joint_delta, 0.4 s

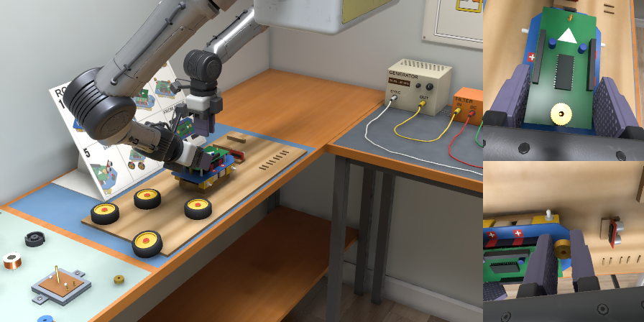R joints 53 26 -102 95 51 -68 -105, 390 -87 968, 1 -1 -100, 9 -100 1, 16. L joints 38 32 -97 87 -65 16 -84, 340 23 941, -1 -82 -58, -100 1 0, 63. Torso joints 639. Base. Camera -602 1199 1672, 51 -74 -44, -83 -56 -1

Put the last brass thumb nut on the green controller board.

R529490438538497519313491 L500500500500500500500485 B500500500
